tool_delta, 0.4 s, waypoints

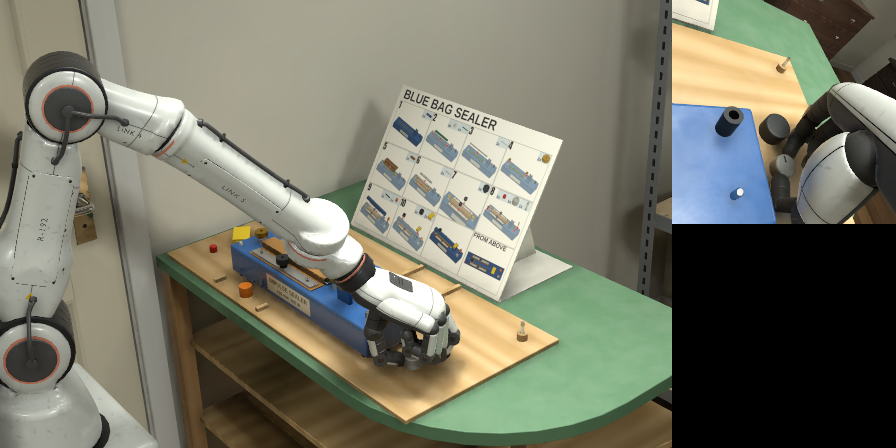R 73 950 1408, 3 100 0, 100 -3 -1, 10, tips 24 43 155, 25 87 156, 9 62 97, -14 57 87, -30 57 78. Base. Camera 960, -2 44 90, 100 5 0

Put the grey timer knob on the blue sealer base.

R500500498500500500490t501506498i501495498m500500494r499502494l500502495 B500500500
